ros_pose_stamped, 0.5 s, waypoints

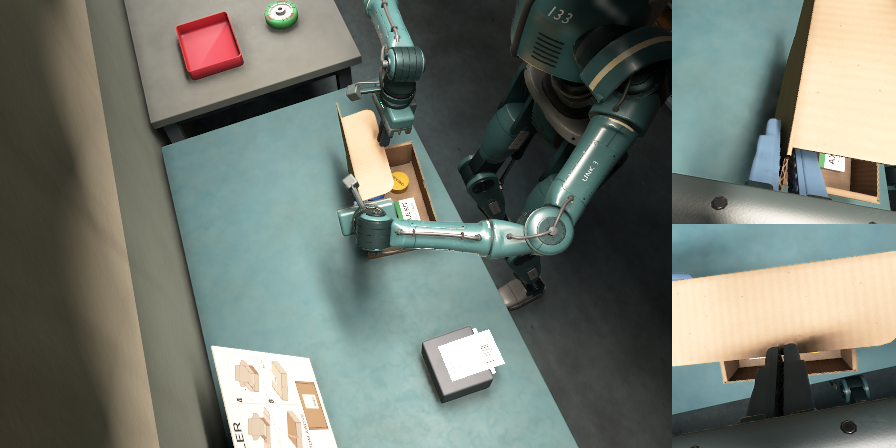R 468 45 276, 22 -1 -97, -3 -100 0, 3. L 558 145 207, -9 -70 -71, -99 11 1, 8. Base. Camera 712 774 1290, -7 -49 -87, -94 31 -10
right_pose: {position: {x: 0.4682, y: 0.0454, z: 0.2758}, orientation: {x: 0.993, y: -0.016, z: 0.113, w: 0.002}}
right_gripper: {position: 0.0029}
left_pose: {position: {x: 0.5578, y: 0.1447, z: 0.2073}, orientation: {x: 0.617, y: -0.689, z: 0.249, w: 0.287}}
left_gripper: {position: 0.0082}
base: {forward: 0.0000, left: 0.0000, turn_left: 0.000}

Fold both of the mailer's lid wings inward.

right_pose: {position: {x: 0.4637, y: -0.0834, z: 0.2802}, orientation: {x: 0.961, y: 0.170, z: 0.216, w: -0.042}}
right_gripper: {position: 0.0608}
left_pose: {position: {x: 0.5573, y: 0.1445, z: 0.2054}, orientation: {x: 0.621, y: -0.686, z: 0.249, w: 0.286}}
left_gripper: {position: 0.0492}
base: {forward: 0.0001, left: 0.0001, turn_left: 0.000}
